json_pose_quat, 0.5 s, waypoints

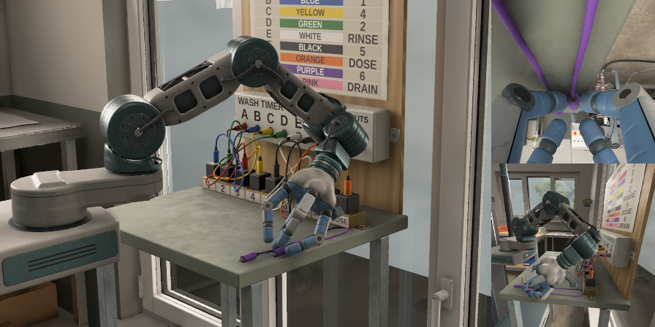R 371 -308 26, -74 -4 -67, -43 -74 52, 25, tips 0 -21 157, 22 0 157, 0 23 158, -24 0 158. Base. Camera -643 -1367 523, 64 73 -23, 75 -66 -2
{"arm": {"position": [0.371, -0.308, 0.026], "rotation": [0.166, 0.855, -0.323, -0.371], "gripper": 0.025, "thumb": [0.000, -0.021, 0.157], "index": [0.022, 0.000, 0.157], "middle": [0.000, 0.023, 0.158], "ring": [-0.024, 0.000, 0.158]}, "base": [0.000, 0.000, 0.000]}

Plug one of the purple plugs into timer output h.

{"arm": {"position": [0.372, -0.308, 0.020], "rotation": [0.165, 0.855, -0.322, -0.371], "gripper": 0.029, "thumb": [0.000, -0.024, 0.158], "index": [0.024, 0.000, 0.158], "ring": [-0.023, 0.000, 0.158]}}
